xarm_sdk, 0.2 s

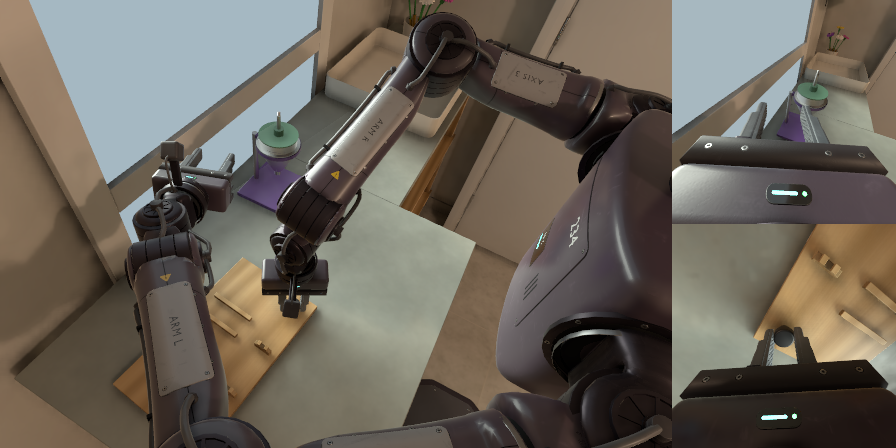R 447 58 32, 0 0 -100, 86 52 -1, 26. L 661 -14 235, 35 -91 -24, -93 -36 1, 46. Base. Camera 269 407 757, 21 -60 -77, -88 -46 12
right.set_servo_cartesian([447.0, 57.9, 32.0, -179.7, 0.0, 121.1])
right.set_gripper_position(204)
left.set_servo_cartesian([660.6, -13.7, 234.8, 178.1, -76.0, -67.1])
left.set_gripper_position(359)
base.move(0.0, 0.0, 0.0)

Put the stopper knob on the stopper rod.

right.set_servo_cartesian([447.6, 58.4, 32.1, -179.7, 0.1, 121.1])
right.set_gripper_position(0)
left.set_servo_cartesian([660.7, -13.7, 234.7, 178.1, -76.0, -67.1])
